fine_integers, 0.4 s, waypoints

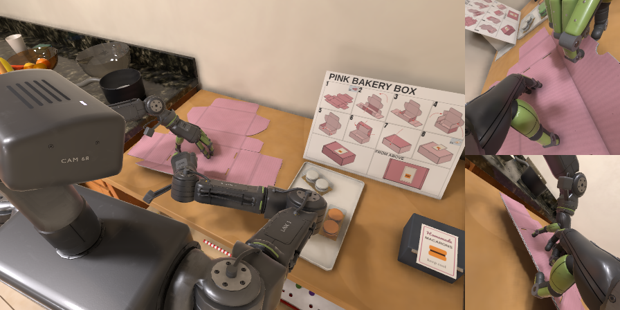R 411 116 48, 43 14 -89, 65 64 41, 28, tips 15 17 106, 16 78 107, 6 44 74, -10 40 66, -21 39 60. L 530 162 14, 3 -1 -100, -18 98 -1, 96, tips 14 10 122, 21 -106 124, 4 -113 124, -13 -107 122, -28 -104 102. Base. Camera -79 -308 714, 64 33 -69, 40 -92 -7
41122,11609,4802,11177,25283,4384,2817,1476,1744,10634,1606,7764,10729,607,4359,7408,-975,4041,6608,-2130,3925,5972,52951,16233,1440,-2847,30981,-161,9600,1370,981,12226,2105,-10568,12422,384,-11272,12418,-1253,-10687,12155,-2814,-10438,10221,0,0,0

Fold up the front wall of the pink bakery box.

44360,11626,6162,12123,26949,3338,2448,1022,2088,10510,1545,7786,10726,608,4360,7418,-978,4046,6621,-2146,3927,6018,52439,16355,-197,-2777,31238,73,8952,2075,879,12327,2109,-10566,12423,662,-10463,12598,-1253,-10688,12155,-2814,-10438,10221,-8,5,2
